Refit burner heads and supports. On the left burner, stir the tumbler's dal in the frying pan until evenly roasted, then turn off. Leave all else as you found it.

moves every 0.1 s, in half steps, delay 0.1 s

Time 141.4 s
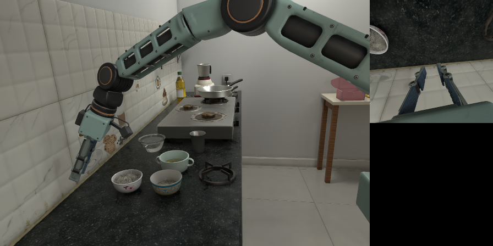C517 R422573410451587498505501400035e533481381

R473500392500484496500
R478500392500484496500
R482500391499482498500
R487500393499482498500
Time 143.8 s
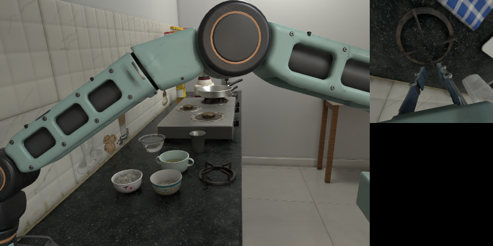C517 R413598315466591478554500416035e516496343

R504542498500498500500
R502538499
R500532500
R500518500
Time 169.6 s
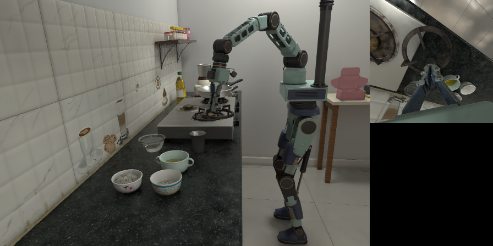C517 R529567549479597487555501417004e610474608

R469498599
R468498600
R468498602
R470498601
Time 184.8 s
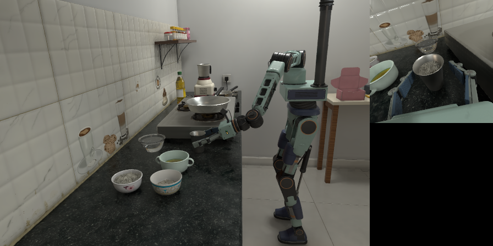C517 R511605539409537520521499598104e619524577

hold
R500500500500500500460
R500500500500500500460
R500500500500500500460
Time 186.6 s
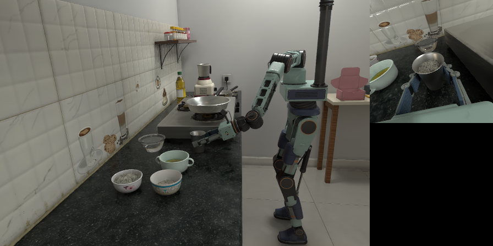C517 R511606538409538520521500598061e619525577

hold
R499474498
R499444498
R500410500
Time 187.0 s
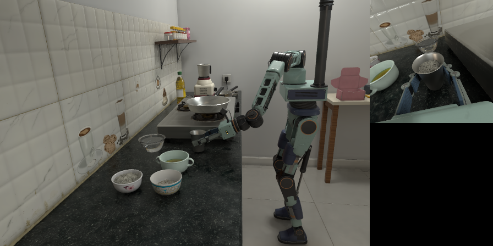C517 R511603538409538519521500598061e619523577

R501394502
R500388500
R500394500
R499392498
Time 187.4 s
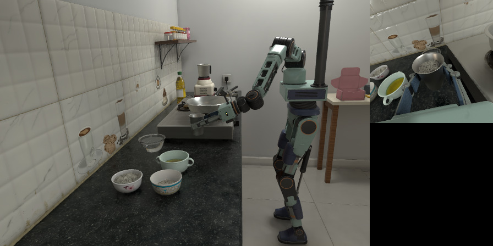C517 R511581538409538519520500598061e621506579

R500394500
R499396507
R501398517
R503408540
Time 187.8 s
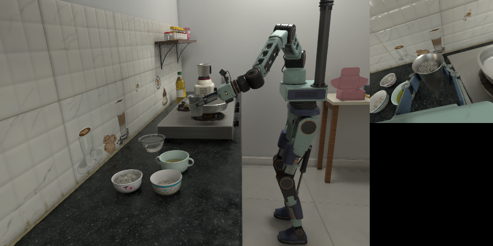C517 R511558539410538519521500598061e623491583

R504420561
R506446582
R507468596
R508486603
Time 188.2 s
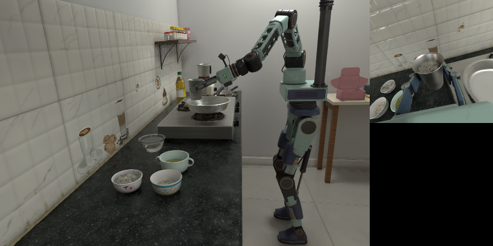C517 R512544553409538519520500598061e628474592

R508494603
R508500605
R509506600
R507526575
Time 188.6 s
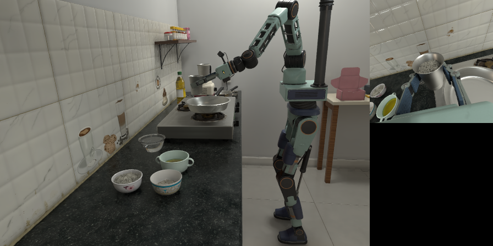C517 R513543576409538519520500598061e632462602

R505544548
R501536519
hold
hold
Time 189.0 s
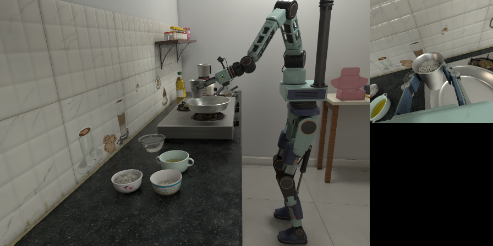C517 R514550585409538519521500598061e631462603

R502498499
hold
hold
R500500500490504502500
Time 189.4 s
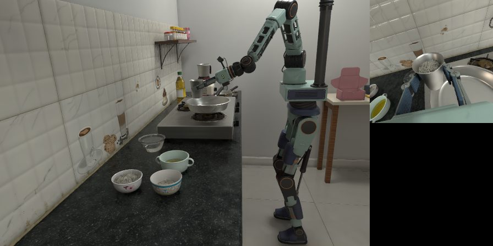C517 R514550585409538519521500598061e631462603

R501502502478508505500
R501504502467512509500
R502504499461516510500
R502504499456518509500
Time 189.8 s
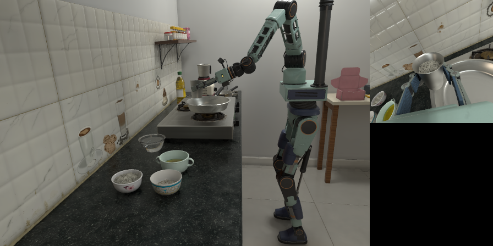C517 R514550585409537519527519594061e631462604

R500506500454518510500
R499506503455518512500
R500506500457518511500
R502506499457518511500
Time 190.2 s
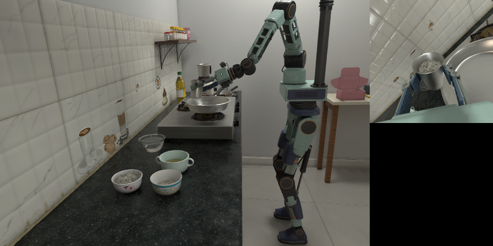C517 R514552585409536519536551578061e629462604

R502506499457518511500
R501504502463514509500
R498504501469512508500
R501502502469512508500
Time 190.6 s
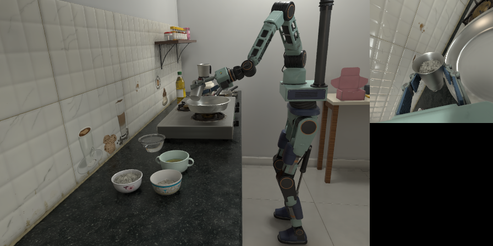C517 R514553585408535519540574555061e628463604

R501504502471512508500
R501502502471512508500
R500502504469512508500
R500500504470510510500
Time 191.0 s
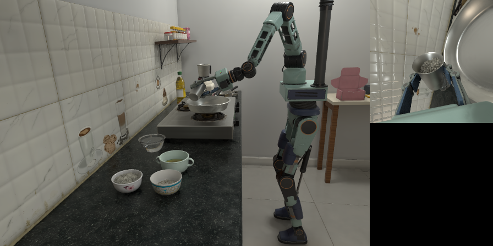C517 R514554585408534519539586533061e627464604

R500500506471510510500
R501500508471512508500
R501500508471510508500
R501498508470510510500
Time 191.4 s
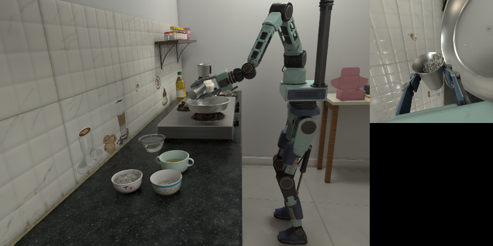C517 R514554587407533519535593509061e626464604

R502498510470510510500
R502498510471510508500e502500499
R502498510471510508500
R504496509470510510500
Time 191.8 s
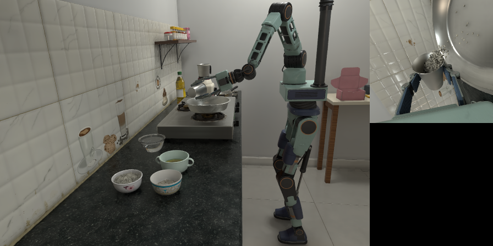C517 R514554589407531519528595486061e625464605

R504496509470510510500
R505498511470510510500
R506498510471510510500
R506494510471510510500
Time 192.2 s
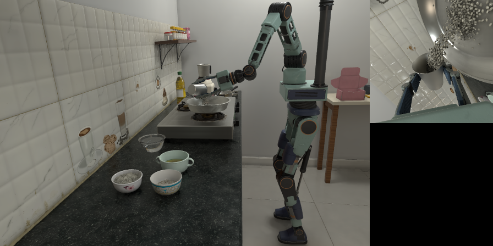C517 R515554591406528519519591462061e625464606

R506492510470510510500
R507492512470508510500
R506492510470508510500
R506490510470508510500
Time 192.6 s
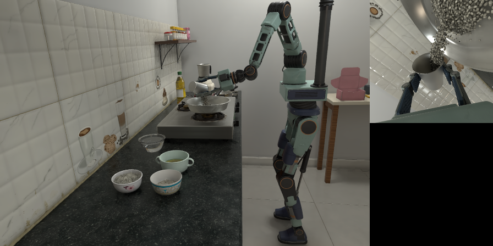C517 R516552593405525519510581442061e624463608

R508492510470508510500
R508492510471508510500
R508490510470508510500
R509492507470508510500
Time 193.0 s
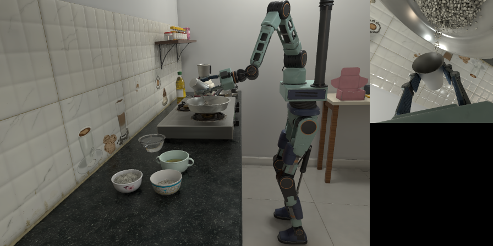C517 R518550595405523520500566424061e624461609

R509492507470506512500
R509492505470506512500
R510492504471506510500
R510492504473506509500
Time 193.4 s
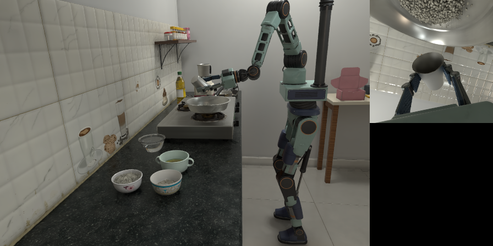C517 R520548597404519520491546412061e624461611

R508492503478506509500
hold
hold
R500500500500500500500
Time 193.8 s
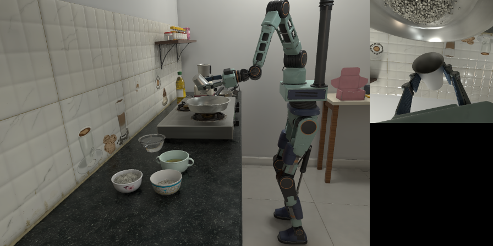C517 R521547597404517520486534407061e624460611

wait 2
R497502499509496496500
R494506496520494492500
R488510492534492488500
R485512489545490484500e505506485
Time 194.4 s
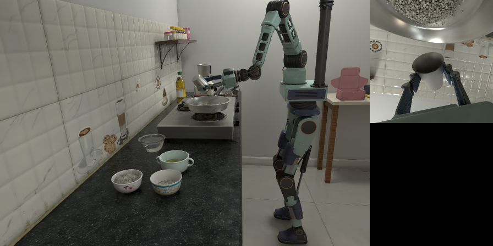C517 R521548597404519519490541409061e624460612

R484514487555488482500
R485516485559486480500
R484514483563484479500
R486512482563482479500
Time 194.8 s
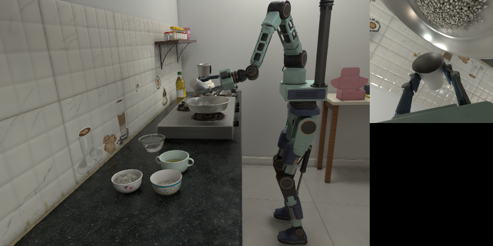C517 R517551594405523519504573432061e624462608

R490510480563482479500
R491508478563480479500
R493506479560480482500
R495504483560480482500
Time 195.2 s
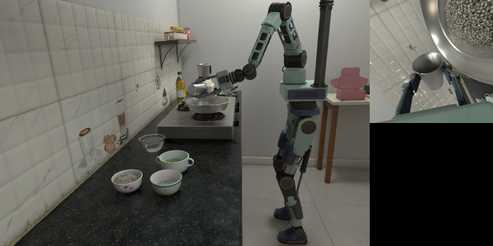C517 R515553590406530519524593474061e625463606

R498500484561478481500
R498498486561478481500
R499496487562476483500
R501496491562476483500
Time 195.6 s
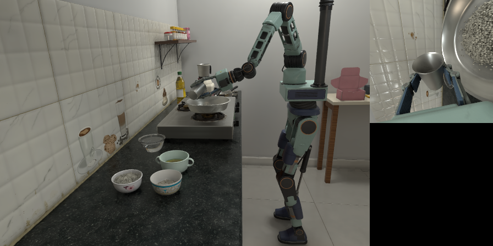C517 R514554586408534519537590521061e626464604

R500492496563476485500
R501490497561476486500
R502490499560476484500e514496497
R500490500560476484500
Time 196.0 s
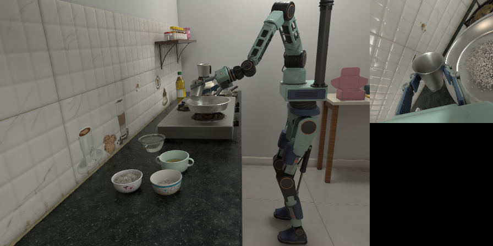C517 R514553585408536519538565565061e628463604

R500490500561476486500
R498490501562476488500
R500488500556478488500
R502482495547480489500
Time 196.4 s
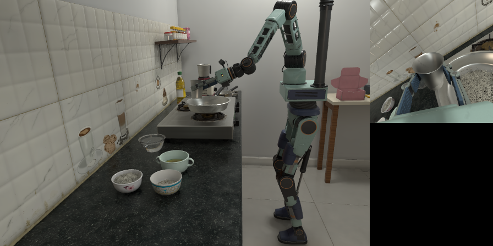C517 R514550585409537519529524593061e630462603

R499466472529488492500
R495454446512496497500
R494468416
R493490399
